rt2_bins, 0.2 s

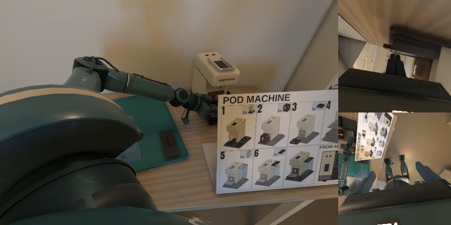R 411 -64 552, 0 0 -100, 0 -100 0, 110. L 579 327 61, 78 -42 -47, 46 89 -1, 3. Base. Head 50 41. Camera 83 65 507, 48 58 -66, 77 -64 0

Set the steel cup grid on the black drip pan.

0 128 128 128 128 128 128 0 128 128 128 129 127 128 254 128 128 128 128 128
